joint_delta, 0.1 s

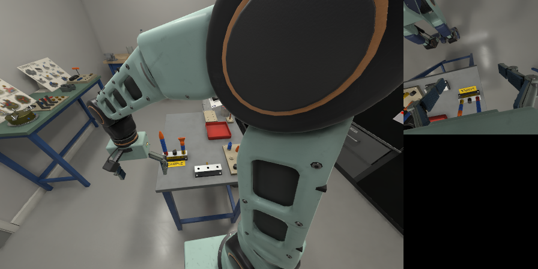R joints -24 9 25 112 -4 60 51, 304 295 219, 0 0 -100, 0 100 0, 138. Torso joints 399. Base. Camera 3 124 663, 74 -10 -67, -13 -99 0

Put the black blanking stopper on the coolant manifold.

R545469476532515497425500 B500500500
